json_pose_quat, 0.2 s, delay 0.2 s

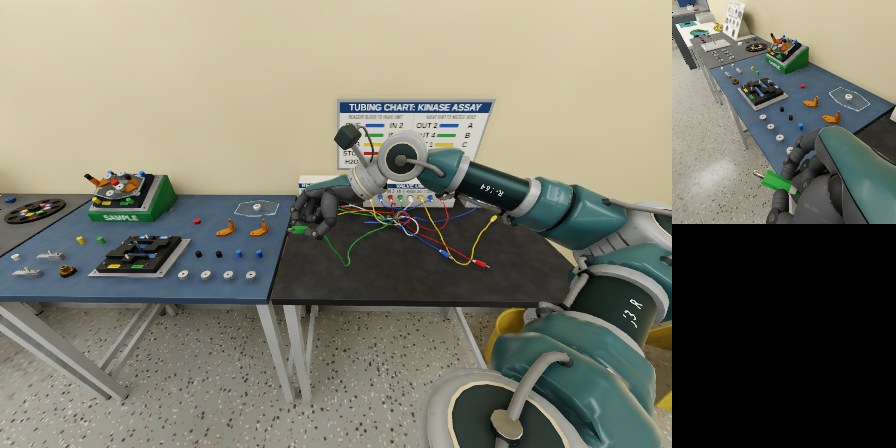R 407 -274 264, 2 62 -78, 99 -10 -6, 1, tips 19 35 107, 20 57 107, 6 45 62, -10 43 55, -23 42 50. Base. Head -45 36. Camera 112 -67 551, 57 -57 -59, -71 -71 0
{"arm": {"position": [0.407, -0.274, 0.264], "rotation": [0.242, -0.706, -0.626, -0.226], "gripper": 0.001, "thumb": [0.019, 0.035, 0.107], "index": [0.020, 0.057, 0.107], "middle": [0.006, 0.045, 0.062], "ring": [-0.010, 0.043, 0.055], "little": [-0.023, 0.042, 0.050]}, "base": [0.000, 0.000, 0.000], "head": [-0.784, 0.629]}

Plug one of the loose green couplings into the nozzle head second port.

{"arm": {"position": [0.418, -0.334, 0.185], "rotation": [0.132, -0.856, -0.465, -0.181], "gripper": 0.000, "thumb": [0.022, 0.054, 0.096], "index": [0.022, 0.042, 0.097], "middle": [0.006, 0.045, 0.063], "little": [-0.022, 0.042, 0.050]}, "base": [0.000, 0.000, 0.001]}
